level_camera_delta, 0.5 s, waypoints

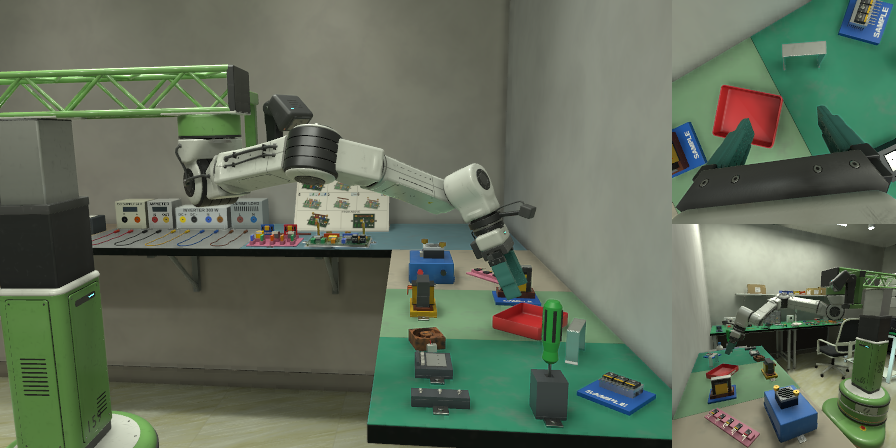R 357 312 1066, 39 90 -19, -43 0 -90, 89. Base. Camera 1275, 0 16 99, 100 2 0

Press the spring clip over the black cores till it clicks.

R576521410497515495500 B500500500
